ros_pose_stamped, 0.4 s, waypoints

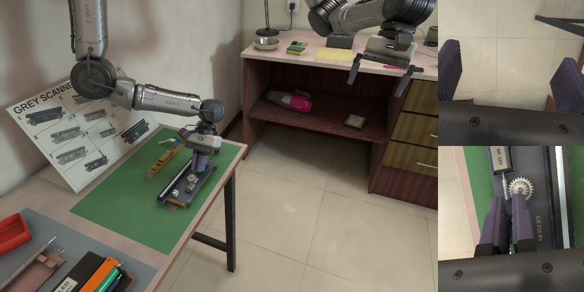R 255 -156 59, 29 -49 -82, -86 -51 0, 8. L 524 195 323, 6 -33 -94, -91 -40 8, 94. Base. Camera 847 -447 621, -68 42 -60, 55 83 -4
right_pose: {position: {x: 0.2546, y: -0.1556, z: 0.0593}, orientation: {x: 0.829, y: -0.471, z: 0.262, w: 0.150}}
right_gripper: {position: 0.0077}
left_pose: {position: {x: 0.5241, y: 0.1949, z: 0.3225}, orientation: {x: 0.829, y: -0.533, z: 0.117, w: 0.125}}
left_gripper: {position: 0.0940}
base: {forward: 0.0000, left: 0.0000, turn_left: 0.000}

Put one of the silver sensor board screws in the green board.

right_pose: {position: {x: 0.2547, y: -0.1554, z: 0.0555}, orientation: {x: 0.830, y: -0.469, z: 0.262, w: 0.149}}
right_gripper: {position: 0.0001}
base: {forward: 0.0000, left: -0.0003, turn_left: 0.001}
